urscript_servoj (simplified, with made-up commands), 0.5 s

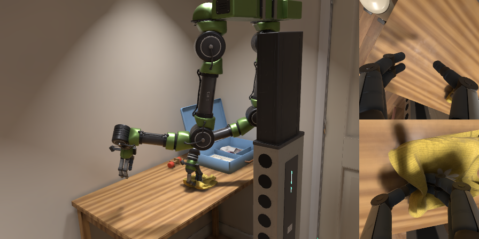R joints -42 0 74 28 -57 116, 345 50 21, 1 -16 -99, 6 -98 16, 8, tips 0 -9 138, 12 17 143, -12 15 143. L joints 45 1 100 49 -101 82, 435 426 199, 19 -3 -98, 50 -86 12, 52, tips 0 35 145, 12 -34 146, -12 -34 146. Torso joints 818. Base. Camera -732 1243 782, 68 -69 -24, -72 -69 -5
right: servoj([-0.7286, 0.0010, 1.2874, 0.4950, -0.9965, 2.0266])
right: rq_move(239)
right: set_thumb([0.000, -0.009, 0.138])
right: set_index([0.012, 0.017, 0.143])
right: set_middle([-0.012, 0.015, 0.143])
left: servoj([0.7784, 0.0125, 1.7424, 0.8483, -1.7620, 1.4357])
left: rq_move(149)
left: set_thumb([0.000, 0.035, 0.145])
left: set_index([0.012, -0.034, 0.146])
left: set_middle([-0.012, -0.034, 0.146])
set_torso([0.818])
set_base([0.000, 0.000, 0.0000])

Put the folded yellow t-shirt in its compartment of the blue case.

right: servoj([-0.7375, 0.0094, 1.2776, 0.4512, -1.0103, 2.0587])
right: rq_move(192)
right: set_thumb([0.000, -0.026, 0.145])
right: set_index([0.012, 0.026, 0.147])
right: set_middle([-0.012, 0.026, 0.146])
left: rq_move(148)
set_base([0.000, 0.000, 0.0002])
